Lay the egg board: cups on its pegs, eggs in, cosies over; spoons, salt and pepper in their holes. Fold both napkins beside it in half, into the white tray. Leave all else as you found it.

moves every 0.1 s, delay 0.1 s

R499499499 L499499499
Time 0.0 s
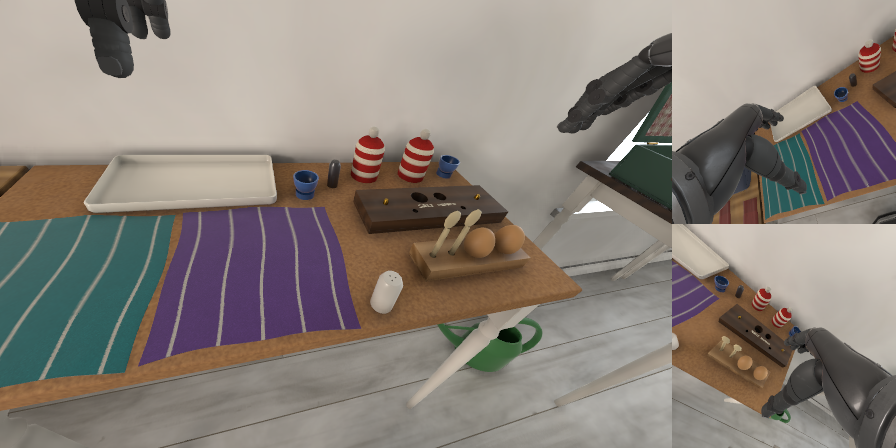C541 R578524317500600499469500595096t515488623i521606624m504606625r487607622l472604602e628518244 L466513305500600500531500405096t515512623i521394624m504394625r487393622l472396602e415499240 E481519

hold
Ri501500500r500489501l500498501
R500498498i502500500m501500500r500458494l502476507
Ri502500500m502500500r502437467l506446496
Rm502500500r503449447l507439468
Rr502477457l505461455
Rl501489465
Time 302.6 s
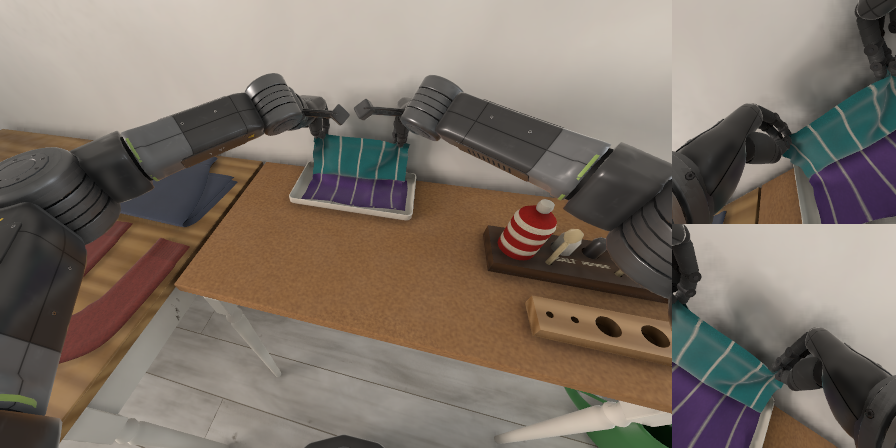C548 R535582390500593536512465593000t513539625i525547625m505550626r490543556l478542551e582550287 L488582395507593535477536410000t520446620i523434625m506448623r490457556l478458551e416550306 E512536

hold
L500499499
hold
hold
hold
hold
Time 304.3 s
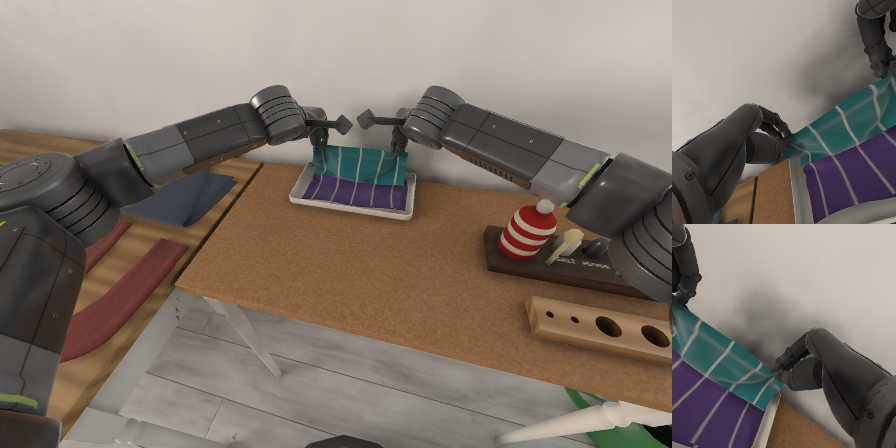C548 R534588387498595532508468594000t513539625i525547625m505550626r490543556l478542551e584552286 L487587390504595532481532407000t520446620i523434625m506448623r490457556l478458551e415552306 E512536

R499506494496498500500 L498506491496499500500
R499506492496499500500 L498506490497499500500
R498506492496499500500 L498507490497498500500
R498506492497498500500 L498507490496498500500
R498506492497498499500 L498507490496498500500
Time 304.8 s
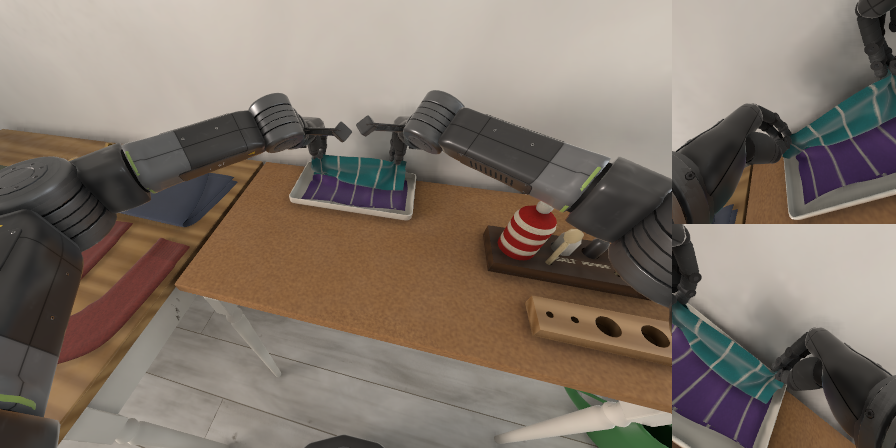C548 R533592384498597526506475597000t513539625i525547625m505550626r490543556l478542551e584553286 L486592386504597526483526405000t520446620i523434625m506448623r490457556l478458551e413553305 E512536

R499506491497499499500 L499507490497499500500
R499507491497499500500 L499508490497499500500
R499507491497500500500e501500500 L498507491497500500500
R499507492497500500500e500499500 L498507491497500500500
R498505492 L498506491498500500500
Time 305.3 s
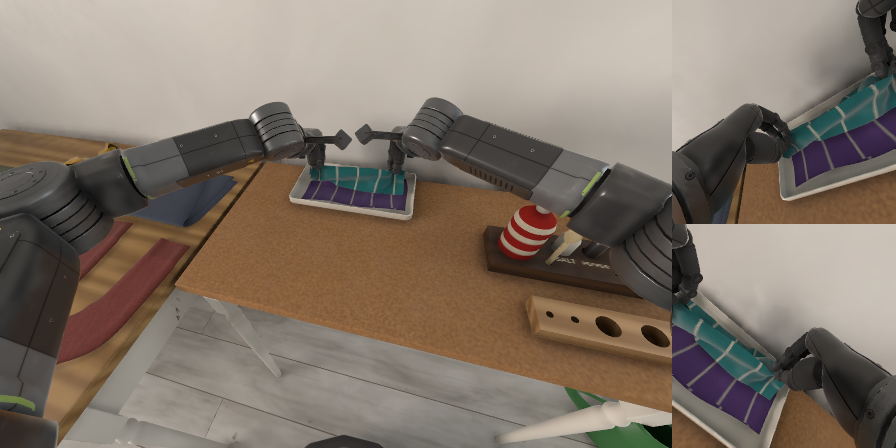C548 R532596380498598521504479598000t513539625i525547625m505550626r490543556l478542551e585553286 L485596381504598520485521403000t520446620i523434625m506448623r490457556l478458551e412554304 E512536

R499504493498500500500 L498505492498500500500
R500504493 L499504494
R500503495498500500500 L500503495499500500500
R500502496 L500502496499500500500
hold
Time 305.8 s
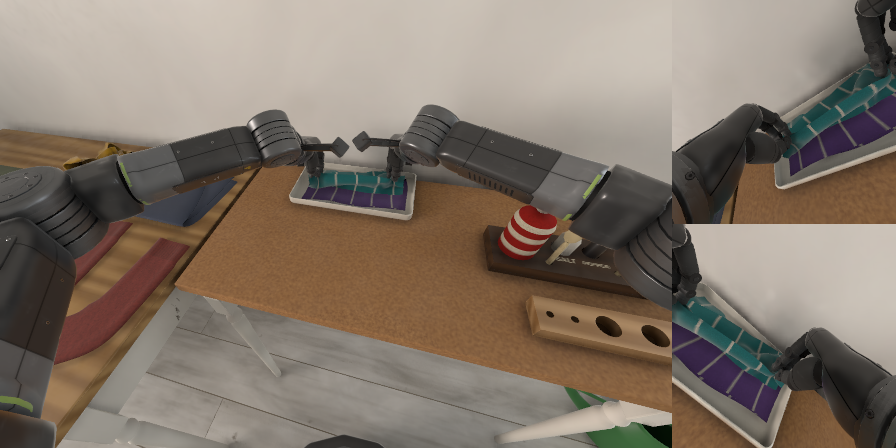C548 R531598377498598517504483598000t513539625i525547625m505550626r490543556l478542551e586554286 L484599378504598518485518403000t520446620i523434625m506448623r490457556l478458551e410555303 E512536

hold
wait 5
R501497498 L500496498
R501495498 L500494498
R501492498500500501500 L500491498
R500490497 L500490498500500501500
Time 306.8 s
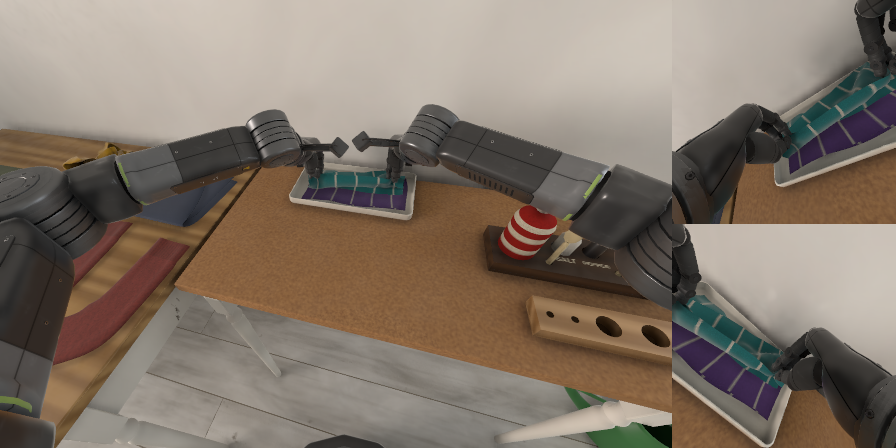C548 R531597377498598517504483598000t513539625i525547625m505550626r490543556l478542551e586553286 L484598378504598517484518403000t520446620i523434625m506448623r490457556l478458551e410554303 E512536

R500488497501500501500 L500487497
R500486497501500501500 L500485497500500501500
R501484497500500502500 L500483497501500502500
R501483497500500502500 L500482497
R501483498501500502500 L501481498
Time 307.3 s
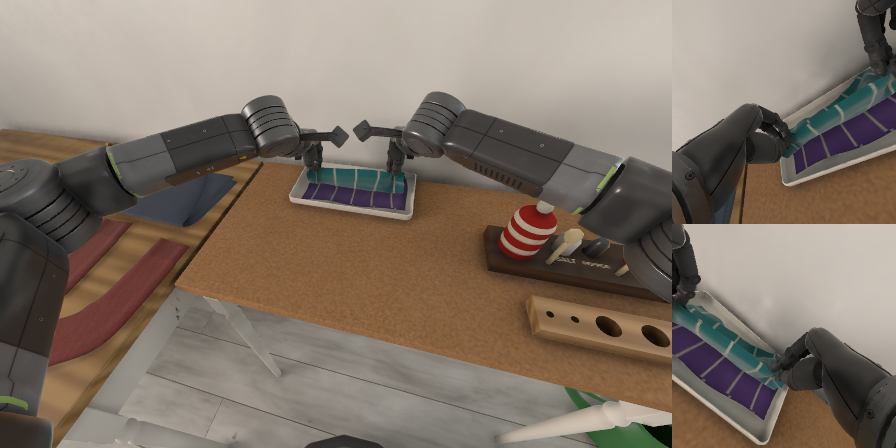C548 R531591376496598518504483598000t513539625i525547625m505550626r490543556l478542551e587551285 L484591377502598518484518403000t520446620i523434625m506448623r490457556l478458551e410551303 E512536

R501484499502501501500 L501482500501500501500
R502484500502501501500 L501482502502501501500
R502483501502501501500 L502482503502501501500
R502484502502502500500 L502483504502501501500
R502487503502503500500e496492501 L502484505502502501500
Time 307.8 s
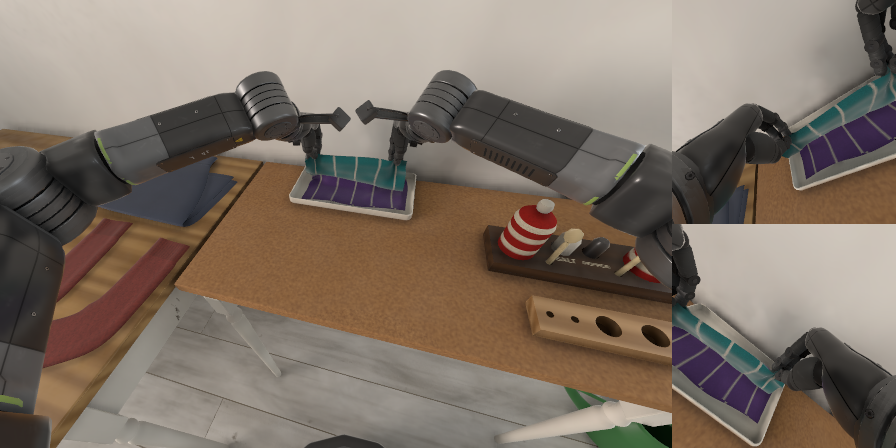C548 R531584376494598520506480598000t513539625i525547625m505550626r490543556l478542551e587548285 L484583378501598520483520403000t520446620i523434625m506448623r490457556l478458551e411548304 E512536

R501491503502504499500 L502489507502503500500
R501494502502504499500 L502494509502504499500
R501497502501505498500 L501498510502505498500
R502497502501505498500 L501500511501506498500
R501497502501505498500 L501500511501505498500
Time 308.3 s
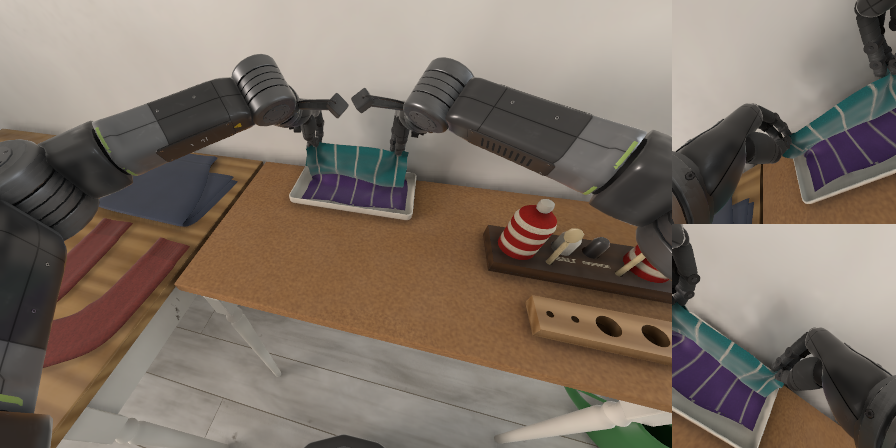C548 R532581378498597523513477597000t513539625i525547625m505550626r490543556l478542551e584546286 L485580383503597522477523405000t520446620i523434625m506448623r490457556l478458551e412548304 E512536

R501497502502505498500 L503500512502505498500
R501498502502505498500 L503500511502505498500
R501498503501505498500 L502500511502505498500
R501499503501505498500 L502501512501506498500
R501499503501505498500 L503503512501506498500
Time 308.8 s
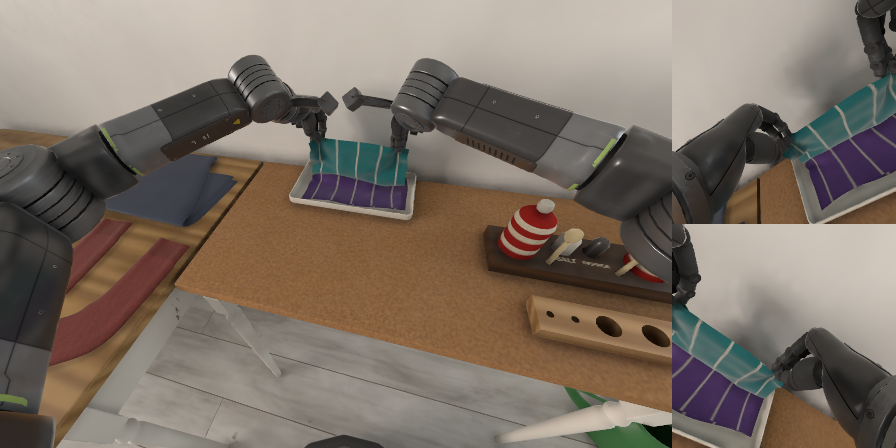C548 R532580380503597525521475595000t513539625i525547625m505550626r490543556l478542551e580545287 L486580389509597524469526408000t520446620i523434625m506448623r490457556l478458551e413549305 E512536

R502500504501505498500 L503503512501505498500
R502500504500504498500 L503502511501504498500
R501500503500503498500 L502502510501504498500
R501499502501503499500 L502502508501503498500
R501499501501503499500 L502501505500502499500
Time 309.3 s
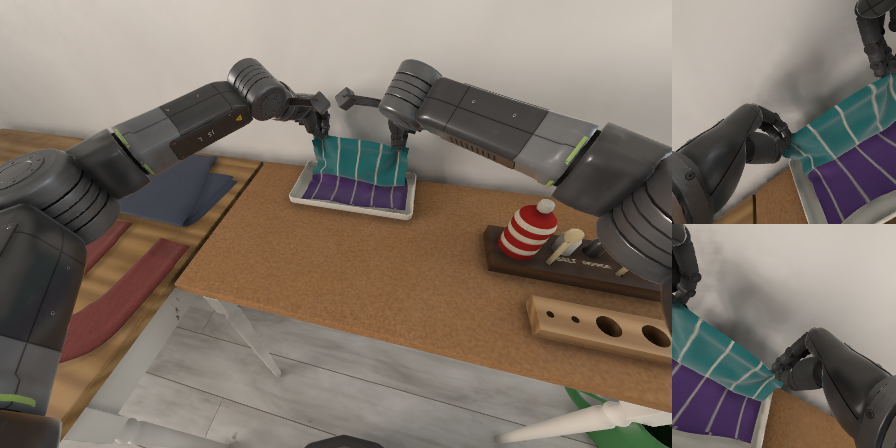C548 R532580383508596525526473593000t513539625i525547625m505550626r490543556l478542551e576545288 L487583396514596524462527412000t520446620i523434625m506448623r490457556l478458551e416552306 E512536

R501499500 L502500503500502499500
L501499501
L500499500
hold
hold
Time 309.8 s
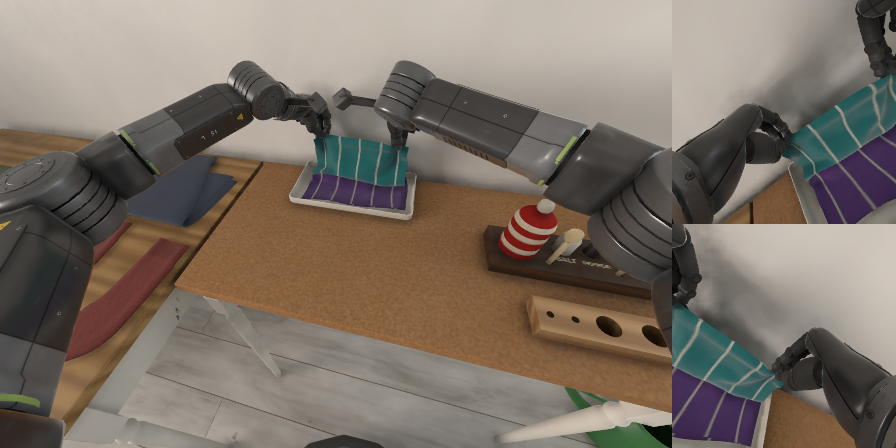C548 R532580383510596526528472592000t513539625i525547625m505550626r490543556l478542551e575545289 L487583397516596523461528412000t520446620i523434625m506448623r490457556l478458551e417552306 E512536

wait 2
R501500499 L500500499
R501502499499501500500 L500502499
R500504498499501499500 L500504499499500500500
R500505497498501499500 L501505499
R500507497498500499500 L501507499498501499500
R500508497498501499500 L501508499
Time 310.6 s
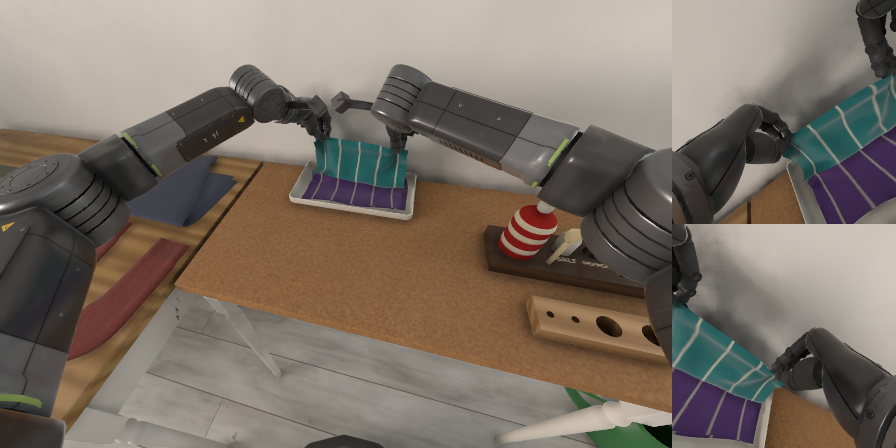C548 R532583383511597523529474592000t513539625i525547625m505550626r490543556l478542551e574546289 L487586397516596522460527412000t520446620i523434625m506448623r490457556l478458551e418553306 E512536

R499509496498501499500 L500509498498501498500
R499508494497501500500 L500509497498501499500
R500508493497501501500 L499509495497501500500
R500507493497501502500 L500508494497501502500
R500508492497501502500 L499508493497501502500
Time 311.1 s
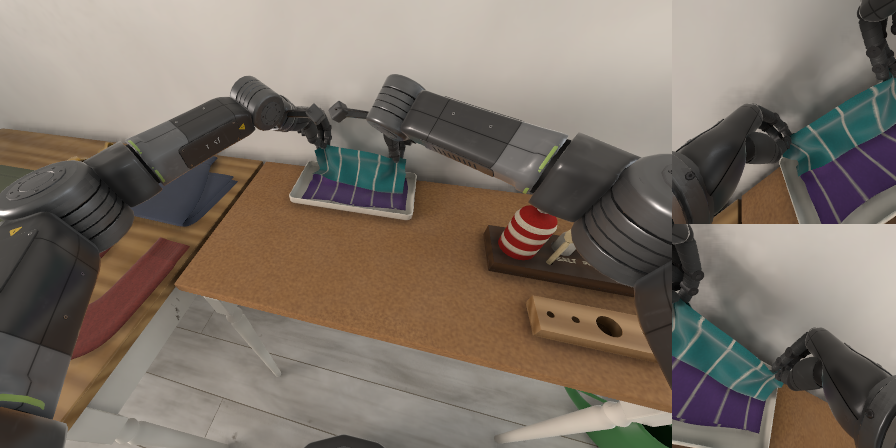C548 R531588381511598519531479593000t513540625i525547625m505550626r490543556l478542551e573548289 L487591396517597517459523412000t520446620i523434625m506448623r490457556l478458551e417555306 E512536

R499507491497501502500 L499507492497501503500
R499507491497501502500e502501499 L498506491497501503500
R499507491498501503500 L498504490497501503500
R500507491498500503500 L498504490497500502500
R500507491498499503500 L499504490498499503500
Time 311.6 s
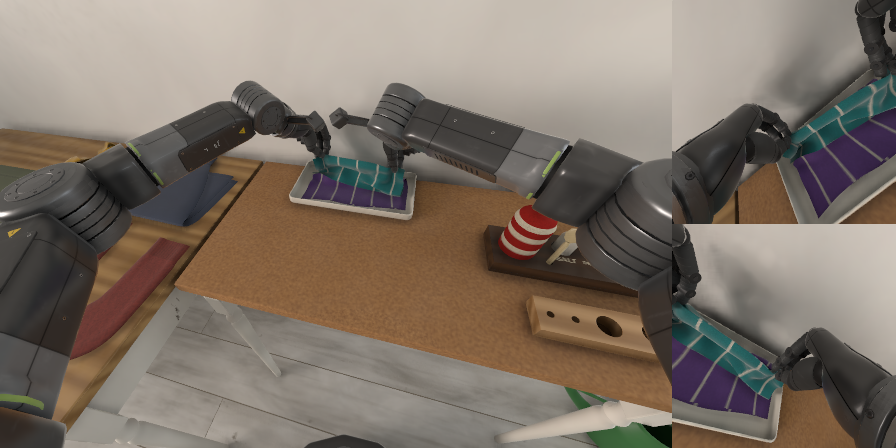C548 R530592377507599514533484593000t513540625i525547625m505550626r490543556l478542551e575549289 L486595392513598512457516411000t520446620i523434625m506448623r490457556l478458551e416556306 E512536

R500507493498498503500 L499504490498498503500
R500507493498497503500 L499503489498498503500
R500506493498497502500 L498503490498498503500
R500505494498498502500 L499503490498498502500
R500504495498498502500 L499503492498498502500
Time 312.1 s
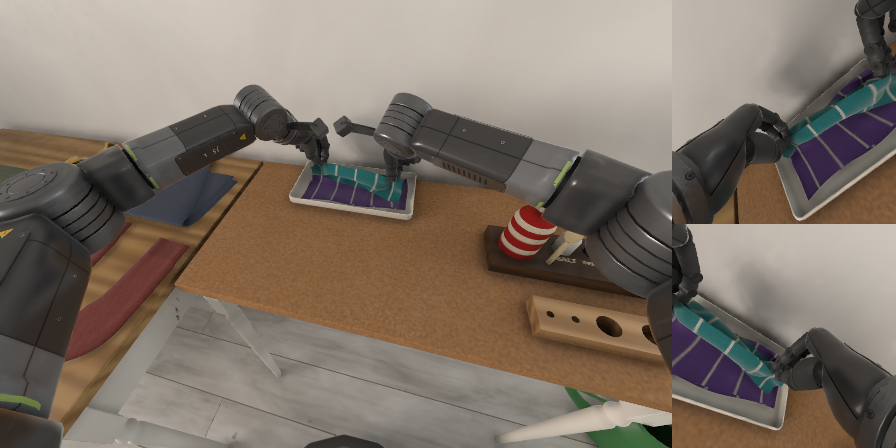C548 R530596374503599511530489595000t513540625i525547625m505550626r490543556l478542551e578551288 L485597387509599509459511409000t520446620i523434625m506448623r490457556l478458551e414555305 E512536

R500504495 L499502493499498502500
R500502496499499502500 L499500494
R501501497 L499500495499499501500
R501500498 L500499497
hold
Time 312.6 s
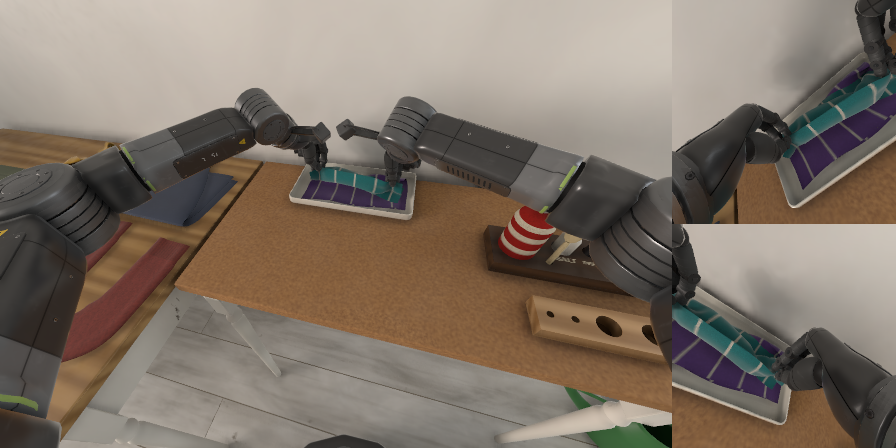C548 R530598372500600509528491596000t513540625i525547625m505550626r490543556l478542551e580552288 L484598385506600507461509408000t520446620i523434625m506448623r490457556l478458551e414555305 E512536

hold
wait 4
Lm499494500
hold
Lm499493500
Lm499492502
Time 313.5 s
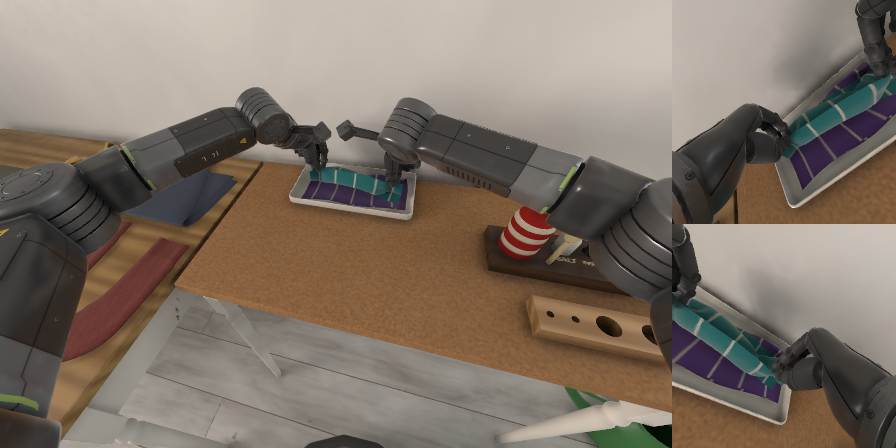C548 R530598372500600509528491595000t513540625i525547625m505550626r490543556l478542551e580552288 L484598385506600507461509408000t520445619i523433625m505443623r490457556l478458551e414555305 E512536

Lm500492502
Lm500491502
Lm500492501
Lm500492501
Lm500492500
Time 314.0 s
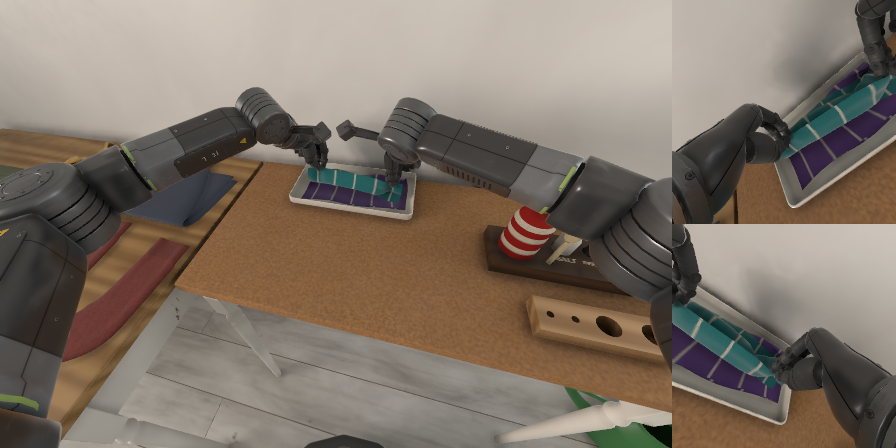C548 R530598372500600509528491595000t513540625i525547625m505550626r490543556l478542551e580552288 L484598385506600507461509408000t519444619i523433625m504430626r490457556l478458551e414555305 E512536

Lm500492500
Lm500492500
Lm500491500
Lm500491500
R501498498500499500500 L500499498m500491500
